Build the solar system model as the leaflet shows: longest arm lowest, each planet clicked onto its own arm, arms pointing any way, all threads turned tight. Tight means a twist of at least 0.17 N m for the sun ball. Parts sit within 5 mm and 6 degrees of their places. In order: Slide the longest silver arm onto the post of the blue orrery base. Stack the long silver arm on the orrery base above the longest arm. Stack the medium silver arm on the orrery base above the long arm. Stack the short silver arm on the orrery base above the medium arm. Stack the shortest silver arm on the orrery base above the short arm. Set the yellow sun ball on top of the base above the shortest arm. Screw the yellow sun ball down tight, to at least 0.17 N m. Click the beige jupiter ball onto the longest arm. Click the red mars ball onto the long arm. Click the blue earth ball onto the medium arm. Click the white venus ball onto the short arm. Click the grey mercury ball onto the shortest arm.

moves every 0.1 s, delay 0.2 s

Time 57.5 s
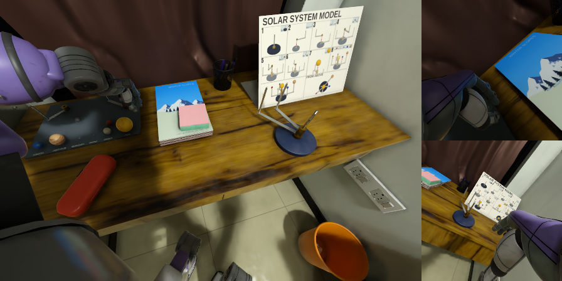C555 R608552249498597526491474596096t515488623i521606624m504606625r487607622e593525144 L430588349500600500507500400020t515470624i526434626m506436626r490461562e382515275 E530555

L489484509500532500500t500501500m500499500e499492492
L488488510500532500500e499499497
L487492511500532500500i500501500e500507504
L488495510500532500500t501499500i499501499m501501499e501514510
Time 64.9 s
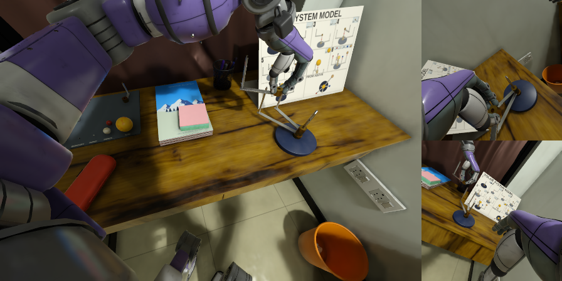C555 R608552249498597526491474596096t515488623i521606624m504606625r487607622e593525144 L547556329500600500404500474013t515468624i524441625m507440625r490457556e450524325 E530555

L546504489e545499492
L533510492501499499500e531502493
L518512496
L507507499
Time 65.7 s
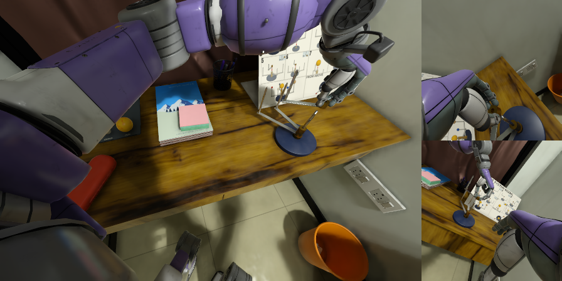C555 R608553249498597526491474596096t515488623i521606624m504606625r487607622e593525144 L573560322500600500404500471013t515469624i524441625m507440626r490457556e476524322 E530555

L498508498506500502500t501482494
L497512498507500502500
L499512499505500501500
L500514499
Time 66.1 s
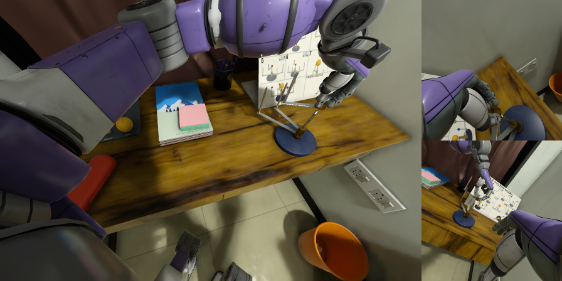C555 R608552249498597526491474596096t515488623i521606624m504606625r487607622e593525144 L573561322499600504404500471014t516469624i523440625m506440626r490457556e476525322 E530555

L500518500
L499525500
L500531500
L499533500t501481494i499509497m499512494e500515499
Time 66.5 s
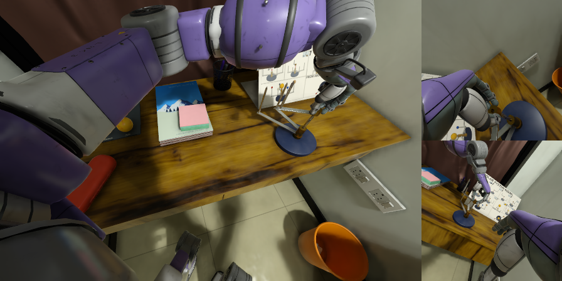C555 R608553249498597526491474596096t515488623i521606624m504606625r487607622e593525144 L572567322498600508404501471014t516469624i523440625m506440626r490457556e476527322 E530555

L499528500t501478492i498510496m499514493e500512499
L499517500t501481494i498508497m500512494e498507500
L499509500t500483494i498508497
Lt501480493i499509497m500513494
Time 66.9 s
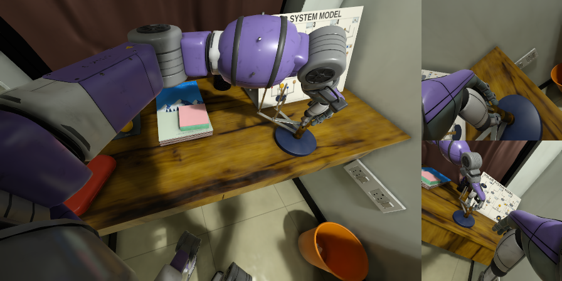C555 R608553249498597526491474596096t515488623i521606624m504606625r487607622e593525144 L572579322498600508404501471013t516468624i524440625m505440625r490457556e475533321 E530555

Lt501477492i498511496m499514493
Lt502475490i498512495m499516492
Lt501487496i499506498m500508497
Lt500501500i500500501m501500500
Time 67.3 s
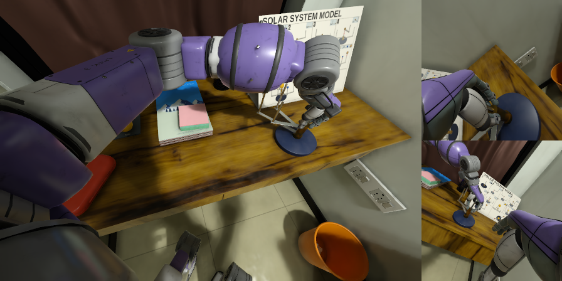C555 R608552249498597526491474596096t515488623i521606624m504606625r487607622e593525144 L572581322498600508404501471013t516468624i524440625m506439625r490457556e475534321 E530555

Lt500501500i500499500m500499500
Lt500502500i499499500m500499500
Lt500502500i499498499m499499499
Lt500503500i500498500m500498499
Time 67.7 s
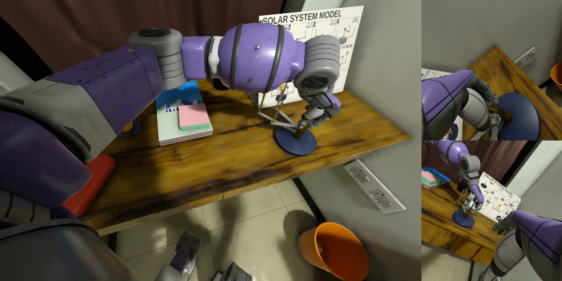C555 R608552249498597526491474596096t515488623i521606624m504606625r487607622e593525144 L572581322498600508404501471017t516470624i524439626m507437626r490457556e475534321 E530555

Lt500507500i500491500m500492499r500501504
Li500490500m500492500r500502506
Li500494500m500495500r500503507
Li500499500r500501505
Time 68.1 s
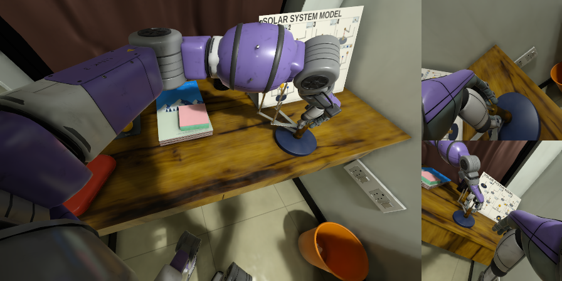C555 R608552249498597526491474596096t515488623i521606624m504606625r487607622e593525144 L572581322498600508404501471024t516473624i524434625m507434625r490458557e475534322 E530555

Lr500500504
hold
L501495500
L501486500r500500501
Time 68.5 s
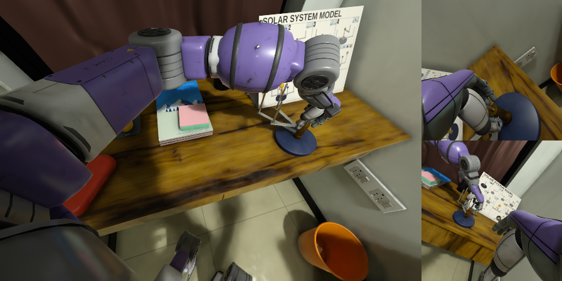C555 R608552249498597526491474596096t515488623i521606624m504606625r487607622e593525144 L572581322498600508404501471034t516477624i524429625m507429625r490460564e475534322 E530555

L500472500
L499458500
L490455502500498500500t499500500
L473461504499496500500e478478506
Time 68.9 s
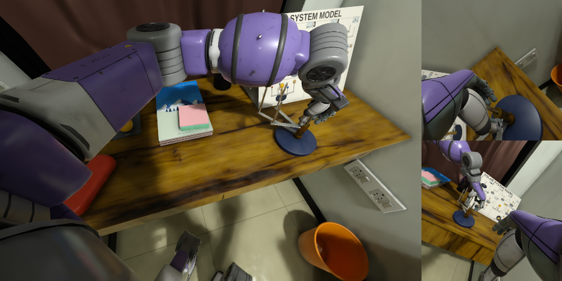C555 R608552249498597526491474596096t515488623i521606624m504606625r487607622e593525144 L572575322498600508404501471034t516478624i524429625m507429625r490460566e475531322 E530555

L457474507499494500500e462485508
L447487510499493500500e452493507
L443497510499493501500e447500504
L442500510499493501500e446500500
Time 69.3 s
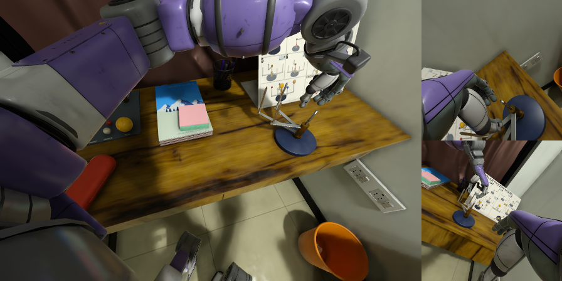C555 R608552249498597526491474596096t515488623i521606624m504606625r487607622e593525144 L563559323498600508406501466034t515478624i524429625m507429625r490460566e467523324 E530555

L441501510499493500500
L440501510499493500500
L442501510499493500500
L443501510499493501500
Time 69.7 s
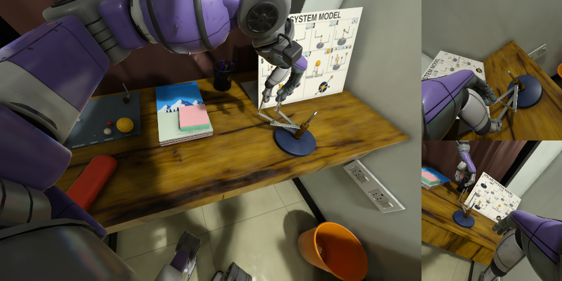C555 R608553249497597526491474596096t515488623i521606624m504606625r487607622e593525144 L538559328498600506410501456034t515478624i524429625m507429625r490460566e444524324 E530555

L443500510499493501500
L443500510499493501500
L442500510499493500500
L442500510499493500500
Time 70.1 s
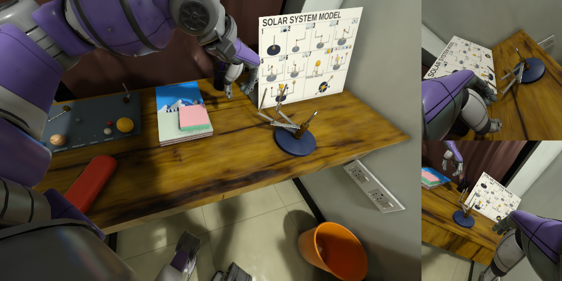C555 R608553249498597526491474596096t515488623i521606624m504606625r487607622e593525144 L514559331498600505415501448034t515478624i524429625m507429625r490460566e421525317 E530555

L442500510499493500500
L441500510499493500500
L442500510500493500500
L442501510500493500500e467496456
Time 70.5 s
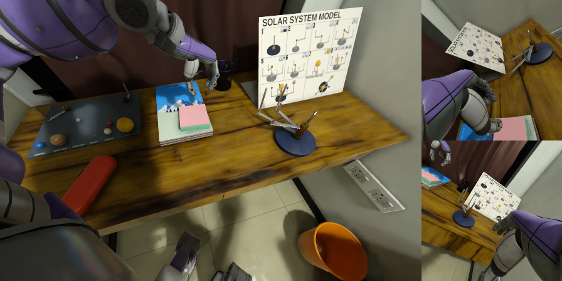C555 R608553249498597526491474596096t515488623i521606624m504606625r487607622e593525144 L490559335498600504421501439034t515478624i524429625m507429625r490460566e400524303 E530555

L443500510499493500500e473498458
L443500510499493500500e478499459
L442499511499492500500e482500462
L443501510499493500500
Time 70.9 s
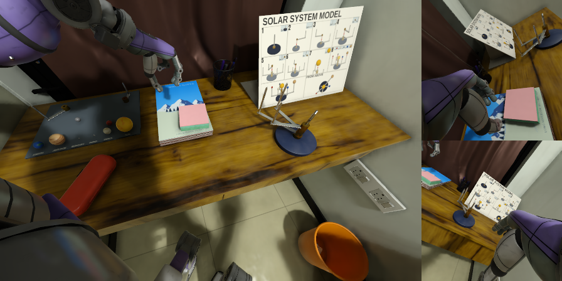C555 R608552249498597526491474596096t515488623i521606624m504606625r487607622e593525144 L466559339498600503427501431034t515478624i524429625m507429625r490460566e385522284 E530555

L442500510500493500500
L441501510500493500500
L442500510500493500500
L441500510499492500500e496502481
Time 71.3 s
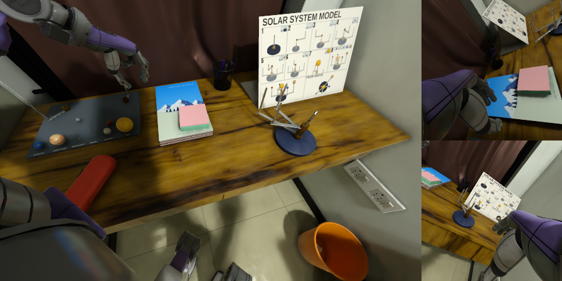C555 R608553249498597526491474596096t515488623i521606624m504606625r487607622e593525144 L442559343498600502435501424034t515478624i524429625m507429625r490460566e379522268 E530555

L443500510499492500500e497503485
L442500510500493500500e498503489
L442500510500493500500e499503495
L443501510500493500500
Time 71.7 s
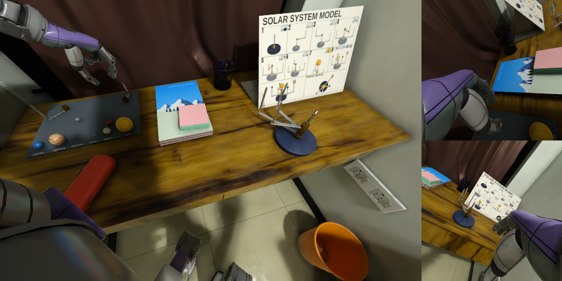C555 R608552249498597526491474596096t515488623i521606624m504606625r487607622e593525144 L418558347499600501443500418034t515478624i524429625m507429625r490460566e377522260 E530555

L442502510499493500500
L443503510499493501500
L442506510500492501500
L443509510500492500500
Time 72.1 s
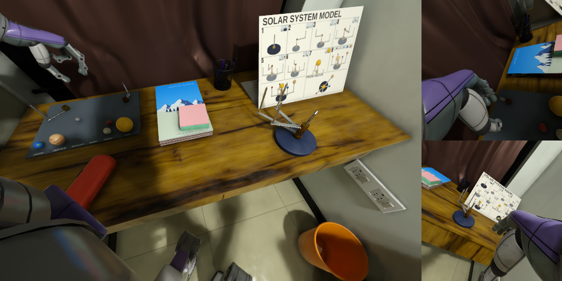C555 R608552249498597526491474596096t515488623i521606624m504606625r487607622e593525144 L394559351500600501452500413034t515478624i524429625m507429625r490460566e377523258 E530555

L445515510500493500500
L447521510500494500500
L454531508500494501500
L464542507500494501500
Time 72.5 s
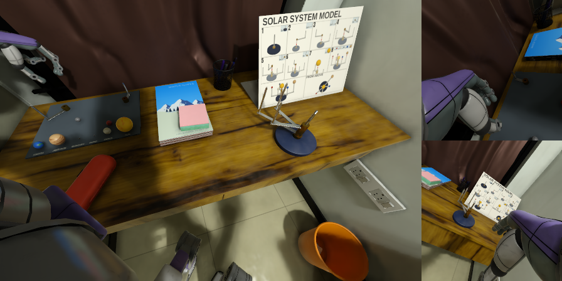C555 R608552249498597526491474596096t515488623i521606624m504606625r487607622e593525144 L370563355500600500461500408034t515478624i524429625m507429625r490460566e378523264 E530555

L478544504
L489540502500498500500
L497526501
L500512500
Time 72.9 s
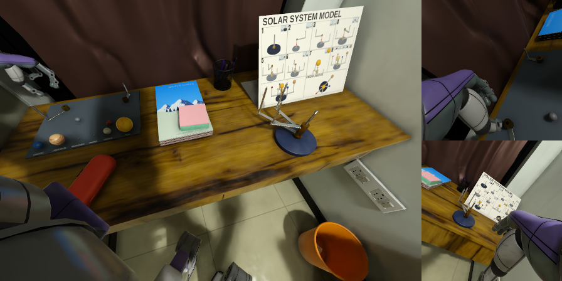C555 R608552249498597526491474596096t515488623i521606624m504606625r487607622e593525144 L355578358500600500468500405034t515478624i524429625m507429625r490460566e380526273 E530555

hold
L500500500
hold
hold
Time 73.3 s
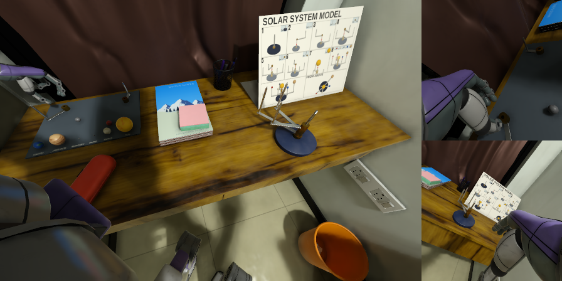C555 R608552249498597526491474596096t515488623i521606624m504606625r487607622e593525144 L354585358501600500468500405034t515478624i524429625m507429625r490460566e381527274 E530555

L500507500500498500500
L500514501500497500500
L500521501
L500523501500499501500
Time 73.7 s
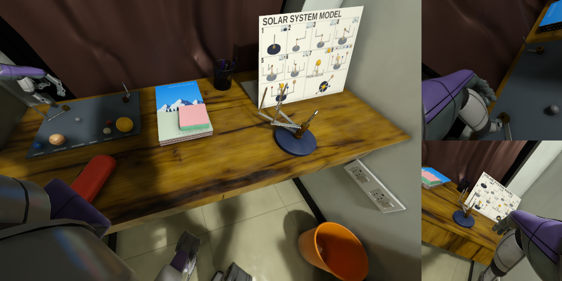C555 R608552249498597526491474596096t515488623i521606624m504606625r487607622e593525144 L354586358500600500469500405034t515478624i524429625m507429625r490460566e381527274 E530555

L499519500
L499513500
L500507500
hold
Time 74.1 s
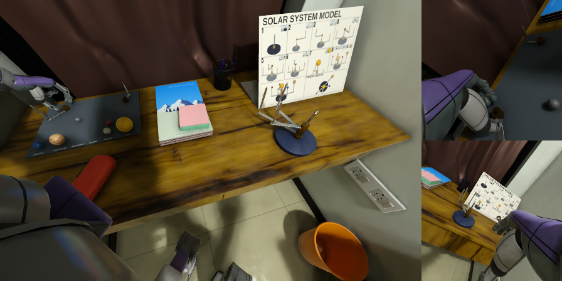C555 R608552249498597526491474596096t515488623i521606624m504606625r487607622e593525144 L354595358500600499471499404034t515478624i524429625m507429625r490460566e382529276 E530555

hold
Lt500498500i500503500m499503500
Lt500496500i500505500m499505500
Li500505500m500505500
Lt500497500i500505500m500505500
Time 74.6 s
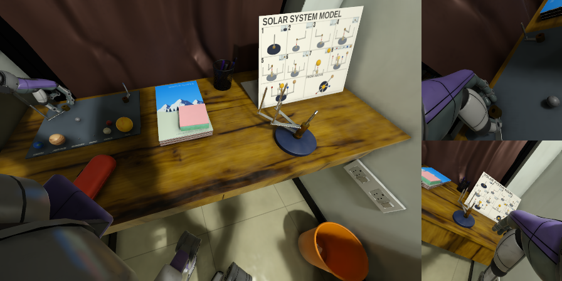C555 R608552249498597526491474596096t515488623i521606624m504606625r487607622e593525144 L354596358500600500471500404033t515477624i524430625m507429625r490460566e382530276 E530555

Lt500497500i500505500m500505500
Lt500497500i500505500m500505500
Lt500497500i500505500m500505500
Lt500496500i500505500m500505500
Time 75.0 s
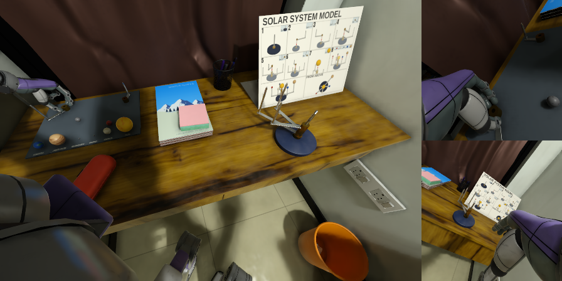C555 R608552249498597526491474596096t515488623i521606624m504606625r487607622e593525144 L354596358500600500471500404022t515473624i524436625m506436625r490460566e382530276 E530555

Lt500501500i500501500m500505500
Lt501496499i500503499m500502499
Lt502484495i499507497m500506496r500500498
Lt502478493i498510496m500507495r500500497
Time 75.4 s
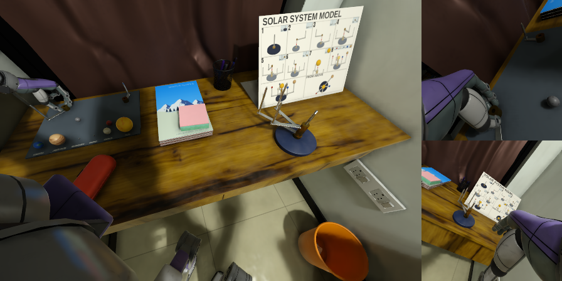C555 R608552249498597526491474596096t515488623i521606624m504606625r487607622e593525144 L354596358500600500471500404016t515472624i524440626m506441626r490460566e382530276 E530555

Li498509497m499508496r500500497
Li498510497r500500497
Lm499509497r500500497
Lt502480494i498511496r500500497
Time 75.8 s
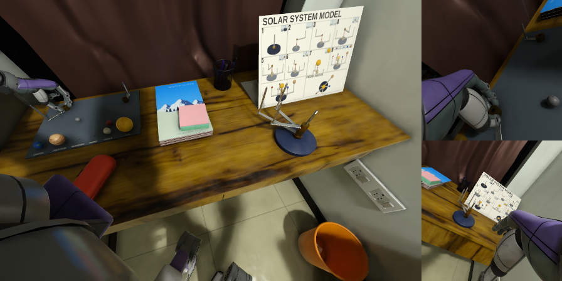C555 R608552249498597526491474596096t515488623i521606624m504606625r487607622e593525144 L354596358500600500471500404013t515470624i524441625m506441624r490460563e382530276 E530555

Lt502480493m500509496r500500497
Lt502479493i498511496r500499497
Lr500499497
Lt502478492i497512495m500510495
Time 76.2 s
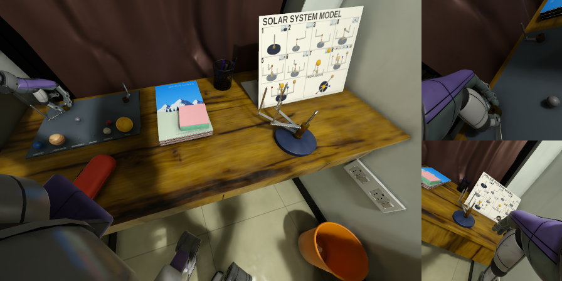C555 R608552249498597526491474596096t515488623i521606624m504606625r487607622e593525144 L354596358500600500471500404013t515469624i524441625m506442625r490459560e382530276 E530555

L501501500t502477492r500499498
hold
Lt503476491r500499499
Lt503474490i498513495m499511494
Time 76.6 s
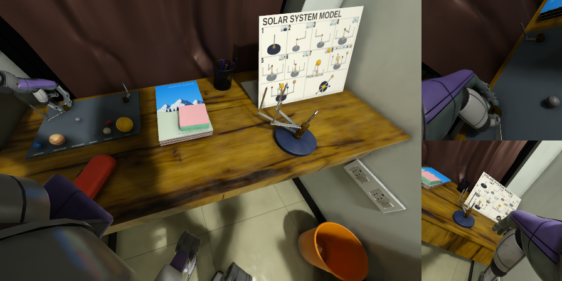C555 R608552249498597526491474596096t515488623i521606624m504606625r487607622e593525144 L354596358500600500471500404013t515470624i523442625m506442625r490458557e382530276 E530555

hold
L500494500t503473490i498514495m499512494
L500484500
L503470499500500499500e496497488
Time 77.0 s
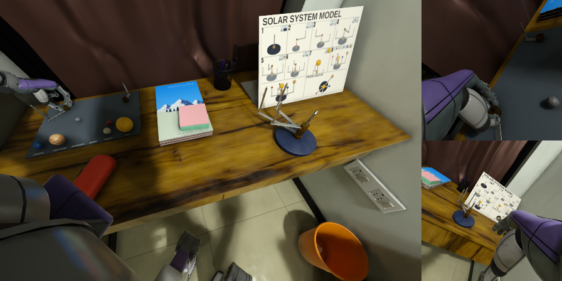C555 R608552249498597526491474596096t515488623i521606624m504606625r487607622e593525144 L354597358500600500471500404013t515469624i524442625m506442625r490457556e382530276 E530555

L507457498
L515450497500501500500
L526452496500502500500
L535459494500502500500
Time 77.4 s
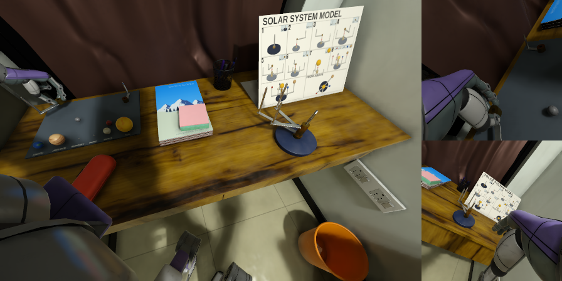C555 R608552249498597526491474596096t515488623i521606624m504606625r487607622e593525144 L355585358501600500471500404012t515469624i525442625m505442625r490457556e380528272 E530555

L543464493500502500500
L547471492500503500500
L550478492
L552483491500503499500e498496488
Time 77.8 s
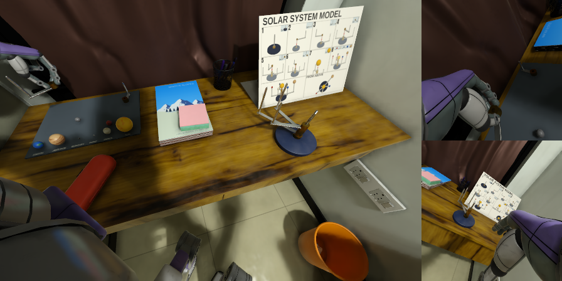C555 R608552249498597526491474596096t515488623i521606624m504606625r487607622e593525144 L369567355500600500469500405012t515469624i525442625m505442625r490457556e378523262 E530555

L554486491500503499500e499497493
L554489491500503499500e500496497
L556491491500503499500e500496499
L556493491500503499500i496515494e500498502
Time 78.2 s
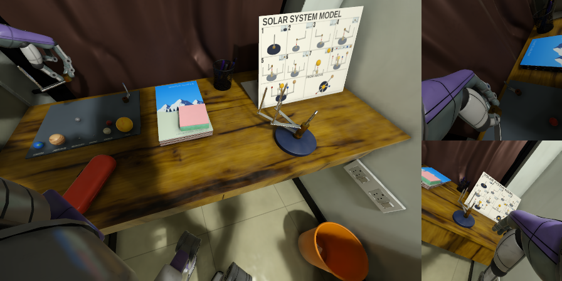C555 R608552249498597526491474596096t515488623i521606624m504606625r487607622e593525144 L390559352499600500465500406012t515469624i525441625m505442625r490457556e377520257 E530555

L555495491e501497506
L556497491499503500500e502498512
L555497491499503500500e503500517
L555498491500503499500
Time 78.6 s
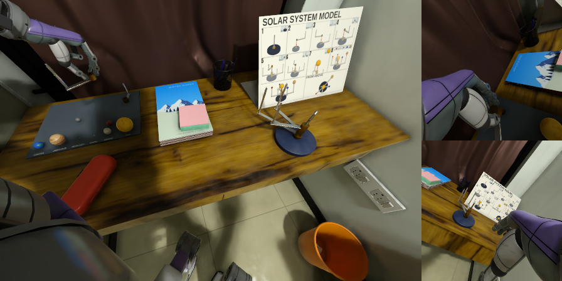C555 R608553249498597526491474596096t515488623i521606624m504606625r487607622e593525144 L413557348500600501462501408012t515469624i524441626m505442625r490457556e377519258 E530555

L555500490500503499500
L556500491500503500500
L556500491500503500500
L555500491
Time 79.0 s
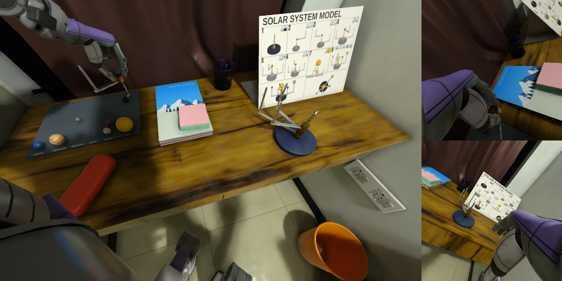C555 R608552249498597526491474596096t515488623i521606624m504606625r487607622e593525144 L436556344500600500458500409012t515469624i524441626m505442625r490457556e378518265 E530555

L555500491500502499500
L555500491500503499500
L555500491499503500500
L555500491499503500500
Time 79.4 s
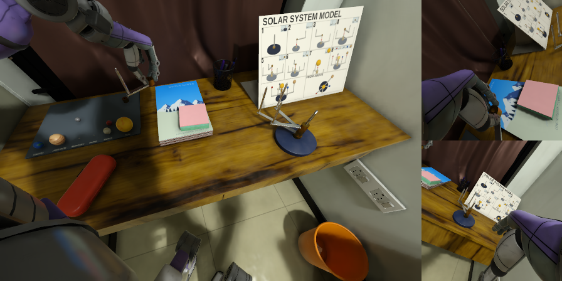C555 R608552249498597526491474596096t515488623i521606624m504606625r487607622e593525144 L459556341500600500455500411012t515469624i524441626m505442625r490457556e384520281 E530555

L555500491500503500500m500511495e538508546
L556500490500503500500
L556499490501503500500
L555500491
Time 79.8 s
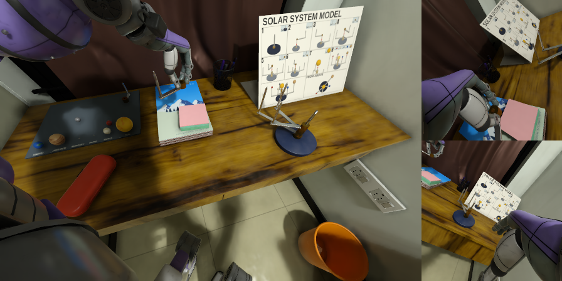C555 R608552249498597526491474596096t515488623i521606624m504606625r487607622e593525144 L482556337500600499451500413012t515469624i524441626m505442625r490457556e398524301 E530555

L556499491500502499500
L556500490500503500500e557501527
L555500490500503500500e556499521
L556500491500503500500e558498516
